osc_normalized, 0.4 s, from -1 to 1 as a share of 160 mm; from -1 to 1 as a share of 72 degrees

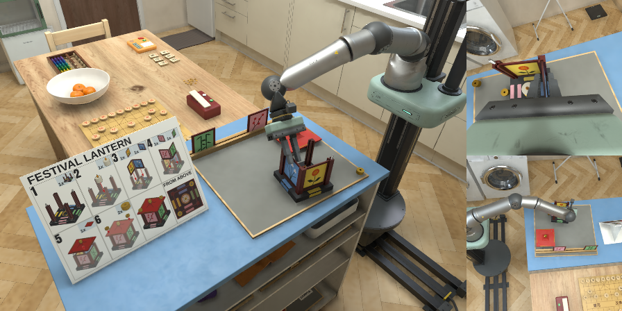R 763 128 134, 13 67 -73, 98 -20 0, 15. Base. Camera 1401 706 858, -44 -62 -65, -82 58 1

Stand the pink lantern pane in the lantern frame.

[-0.122, -0.345, 0.309, -0.087, 0.046, -0.272, 0.45, 0.000, 0.000, 0.000]
